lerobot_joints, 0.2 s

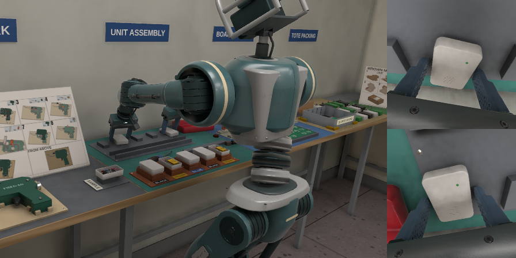R joints 79 21 -100 47 -95 60 -156, 656 -208 25, 25 2 -97, -9 100 -1, 65. L joints 78 3 -104 38 -98 50 -152, 678 53 24, 39 -9 -91, 23 97 0, 66. Torso joints 380. Base. Camera -705 987 618, 67 -67 -30, -68 -73 9
{"right_j1.pos": 78.8, "right_j2.pos": 21.2, "right_j3.pos": -99.6, "right_j4.pos": 47.4, "right_j5.pos": -94.9, "right_j6.pos": 59.9, "right_j7.pos": -155.6, "right_grip.pos": 59, "left_j1.pos": 78.1, "left_j2.pos": 2.7, "left_j3.pos": -103.6, "left_j4.pos": 37.7, "left_j5.pos": -97.7, "left_j6.pos": 50.2, "left_j7.pos": -151.9, "left_grip.pos": 60, "t1.pos": 379.8, "forward.pos": 0.0, "left.pos": 0.0, "turn_left.pos": 0.0}

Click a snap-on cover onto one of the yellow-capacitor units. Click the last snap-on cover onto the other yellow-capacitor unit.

{"right_j1.pos": 78.7, "right_j2.pos": 21.4, "right_j3.pos": -99.3, "right_j4.pos": 47.3, "right_j5.pos": -94.6, "right_j6.pos": 59.8, "right_j7.pos": -156.0, "right_grip.pos": 42, "left_j1.pos": 78.1, "left_j2.pos": 2.8, "left_j3.pos": -103.7, "left_j4.pos": 37.9, "left_j5.pos": -97.8, "left_j6.pos": 50.2, "left_j7.pos": -151.9, "left_grip.pos": 41, "t1.pos": 379.8, "forward.pos": 0.0, "left.pos": 0.0, "turn_left.pos": 0.0}
